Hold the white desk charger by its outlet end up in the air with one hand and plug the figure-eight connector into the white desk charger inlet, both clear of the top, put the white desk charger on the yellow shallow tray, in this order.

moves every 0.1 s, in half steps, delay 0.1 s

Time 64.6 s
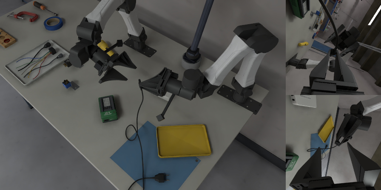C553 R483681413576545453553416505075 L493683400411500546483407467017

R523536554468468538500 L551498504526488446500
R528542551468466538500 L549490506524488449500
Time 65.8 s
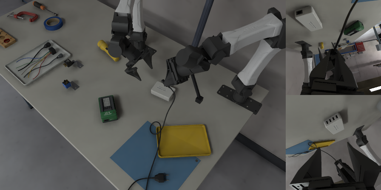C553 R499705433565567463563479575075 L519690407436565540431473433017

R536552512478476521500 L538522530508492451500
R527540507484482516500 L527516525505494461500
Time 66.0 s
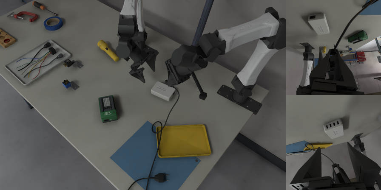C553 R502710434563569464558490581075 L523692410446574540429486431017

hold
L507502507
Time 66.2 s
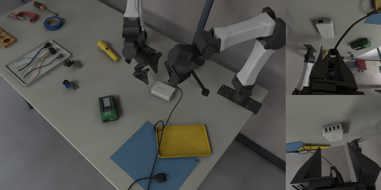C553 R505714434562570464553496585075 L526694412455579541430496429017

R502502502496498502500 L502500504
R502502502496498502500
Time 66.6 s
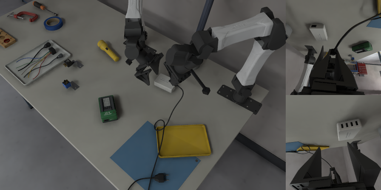C553 R506715435561570464552498585075 L527695413458581541430499429017

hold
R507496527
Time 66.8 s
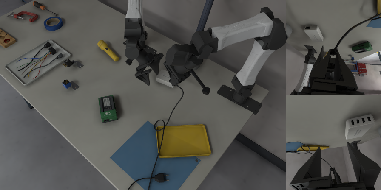C553 R506715435561571464552498585075 L527695413458581541430499429017

R515492555498496502500
R522490580
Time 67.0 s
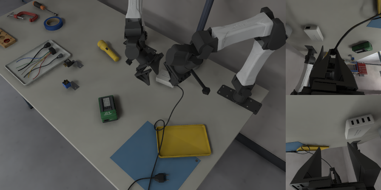C553 R506715435561571464552499586075 L527695413458581541430499429017

R523496588
R523506586500498502500
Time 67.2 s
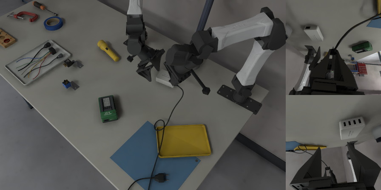C553 R508714441561570464550500586075 L527695413458581541430499429017

R519512576
R512512553
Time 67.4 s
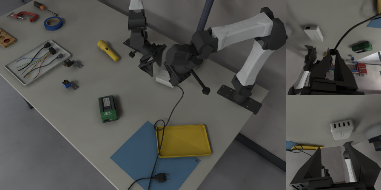C553 R510714448562570464550501587075 L527695413458581541430499429017

hold
hold
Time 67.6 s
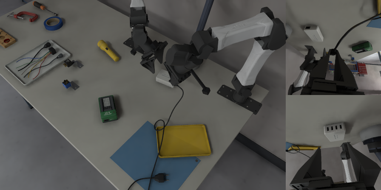C553 R511714453562570464549501587075 L527695413458581541430499429017

hold
hold
R507528509506500501500
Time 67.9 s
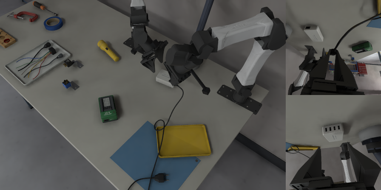C553 R511714453562570464549501587075 L527695413458581541430499429017

R513548506508502501500
R518564502508502501500
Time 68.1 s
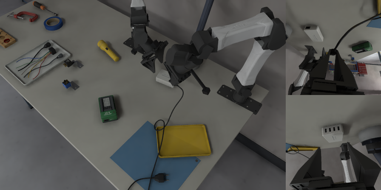C553 R512716454562570465549501587075 L527695413458581541430499429017

R520566496508502501500
R519560494
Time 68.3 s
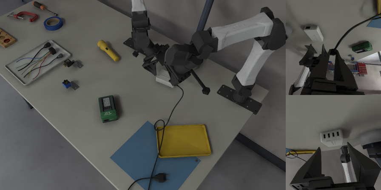C553 R514721454561571466550499587075 L527695413458581541430499429017

R517554494
R512538497
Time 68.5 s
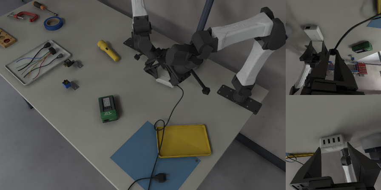C553 R515726453561572467550498587075 L527695413458581541430499429017

hold
hold
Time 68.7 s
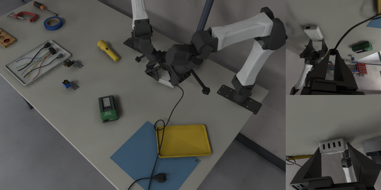C553 R516728452561572467550497587075 L527695413458581541430499429017

hold
R500510504502500502460
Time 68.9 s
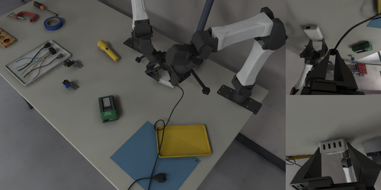C553 R516728452561571466550498587075 L527695413458581541430499429017

R500510504502500502460
R499510506502500500460
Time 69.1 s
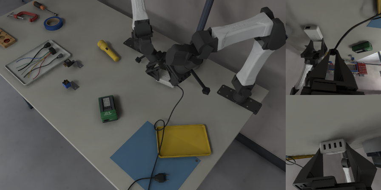C553 R516728452561571466550498587065 L527695413458581541430499429017

R499510506502502500490
R499510506502500502490
R499510506502500502490
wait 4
R496482502502502500500
R493454495500502500500
